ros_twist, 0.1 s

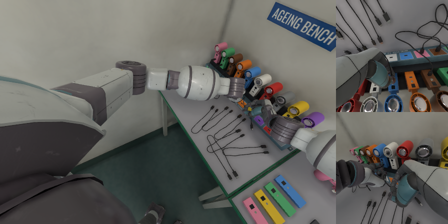R 710 -55 121, 18 68 -71, 97 -25 0, 0, tips 24 47 133, 28 63 135, 9 56 78. L 849 9 131, 98 -14 -11, 14 18 97, 0, tips 20 -47 153, 25 -67 155, 9 -56 78. Base. Camera 107 39 743, 47 31 -82, 54 -84 0

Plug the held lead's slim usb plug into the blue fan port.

right_twist: {linear: {x: 0.000, y: 0.000, z: 0.000}, angular: {x: 0.00, y: 0.00, z: 0.00}}
right_gripper: {position: 0.000}
right_thumb: {thumb_x: 0.000, thumb_y: 0.000, thumb_z: 0.000}
right_index: {index_x: 0.000, index_y: 0.000, index_z: 0.000}
right_middle: {middle_x: 0.000, middle_y: 0.000, middle_z: 0.000}
left_twist: {linear: {x: 0.000, y: 0.000, z: 0.000}, angular: {x: 0.00, y: 0.00, z: 0.00}}
left_gripper: {position: 0.000}
left_thumb: {thumb_x: 0.000, thumb_y: 0.000, thumb_z: 0.000}
left_index: {index_x: 0.000, index_y: 0.000, index_z: 0.000}
left_middle: {middle_x: 0.000, middle_y: 0.000, middle_z: 0.000}
cmd_vel: {linear: {x: 0.000, y: 0.000}, angular: {z: 0.00}}
